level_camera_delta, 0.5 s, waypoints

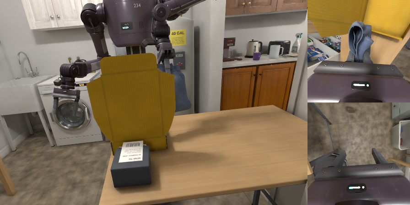R -468 309 781, -21 93 -31, -98 -22 -1, 81. L 47 153 748, 5 86 -51, -19 51 84, 20. Base. Camera 436, -3 35 94, 100 8 0

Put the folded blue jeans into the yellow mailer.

R500500500499500500500 L430500480496512492492 B500500500
